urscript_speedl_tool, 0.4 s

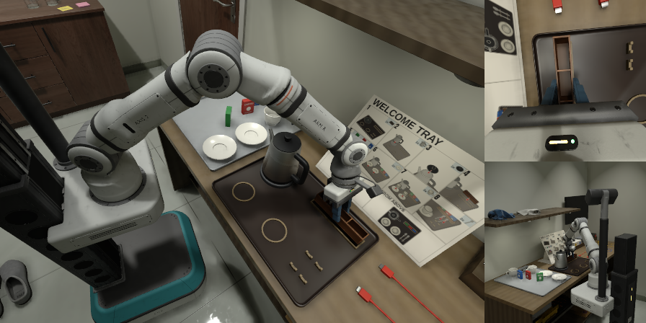R 328 629 353, 19 94 -28, -82 0 -57, 29. Base. Camera 682, 4 76 65, 100 -6 0

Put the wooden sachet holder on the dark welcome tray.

speedl(in_tool([-0.003, 0.000, 0.010, 0.00, 0.02, 0.00]), a=5)
rq_move(222)
set_base([0.000, 0.000, 0.000])
